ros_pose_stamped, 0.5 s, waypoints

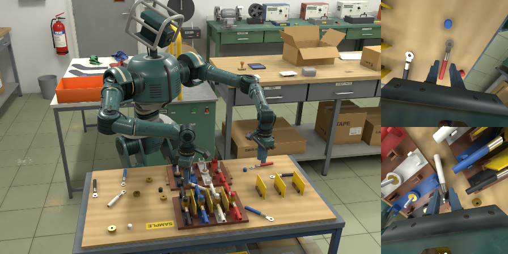R 503 -172 63, 0 0 -100, 63 -78 0, 22. L 578 197 54, 0 -2 -100, -93 36 -1, 26. Base. Camera 1486 -942 903, -70 56 -44, 63 78 0
right_pose: {position: {x: 0.5035, y: -0.1719, z: 0.0634}, orientation: {x: -0.943, y: -0.334, z: 0.002, w: 0.000}}
right_gripper: {position: 0.0225}
left_pose: {position: {x: 0.5781, y: 0.1975, z: 0.0542}, orientation: {x: 0.564, y: -0.825, z: 0.007, w: 0.003}}
left_gripper: {position: 0.0260}
base: {forward: 0.0000, left: 0.0000, turn_left: 0.000}

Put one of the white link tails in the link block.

right_pose: {position: {x: 0.5038, y: -0.1714, z: 0.0501}, orientation: {x: -0.943, y: -0.334, z: 0.001, w: 0.000}}
left_pose: {position: {x: 0.5781, y: 0.1974, z: 0.0542}, orientation: {x: 0.565, y: -0.825, z: 0.008, w: 0.002}}
base: {forward: -0.0001, left: 0.0000, turn_left: 0.000}
